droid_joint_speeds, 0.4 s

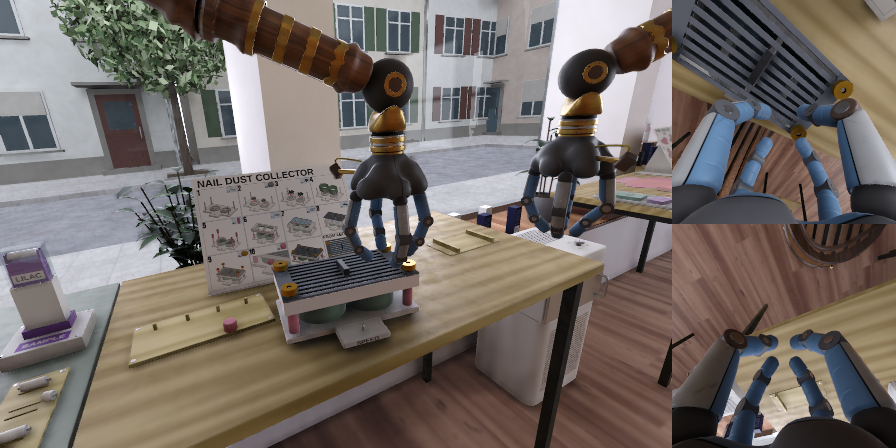R joints 102 94 -128 138 62 -62 23, 313 -477 147, 0 0 -100, 94 33 0, 30, tips 0 -25 178, 25 0 179, 0 25 178, -25 0 179. L joints 4 88 -116 112 76 -66 -88, 443 -136 142, 2 -1 -100, 94 -33 2, 58, tips 0 39 179, 39 1 179, 0 -39 179, -39 0 179. Torso joints 476. Base. Camera 8 219 378, 83 -47 -31, -51 -86 -6

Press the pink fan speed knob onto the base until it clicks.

[0.01, 0.02, 0.01, 0.01, 0.02, 0.01, -0.01, 0.84, 0.000, 0.000, 0.000, 0.000, 0.000, 0.000, 0.000, 0.000, 0.000, 0.000, 0.000, 0.000, 0.50, 0.10, -0.09, 0.24, -0.07, 0.09, 0.05, 0.71, 0.000, 0.000, 0.000, 0.000, 0.000, 0.000, 0.000, 0.000, 0.000, 0.002, 0.000, 0.000, -0.008, 0.000, 0.000, 0.000]
